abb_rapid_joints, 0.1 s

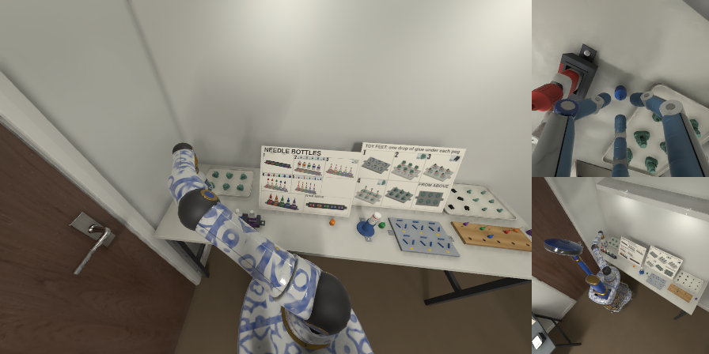R joints -53 68 -52 55 49 76 31, 579 330 841, -1 1 -100, 94 -34 -1, 32, tips 0 -24 146, 20 12 146, -21 12 147. Torso joints 483. Base. Camera 18 135 1507, 67 -14 -73, -20 -98 0
MoveAbsJ [-53.3,67.5,-52.0,55.4,49.3,76.1,30.9], vmax, fine, tool0;
g_MoveTo 31.8;
Set_thumb [0.0,-23.8,146.4];
Set_index [20.4,12.3,146.5];
Set_middle [-20.8,12.1,146.6];
Set_torso [482.6];
Set_base [0.0,0.0,0.0];

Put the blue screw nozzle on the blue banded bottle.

MoveAbsJ [-53.1,67.7,-52.0,54.9,49.2,76.5,30.9], vmax, fine, tool0;
g_MoveTo 31.9;
Set_thumb [0.0,-22.9,146.4];
Set_index [20.5,12.3,146.4];
Set_middle [-20.9,12.2,146.5];
Set_base [0.1,0.1,0.0];
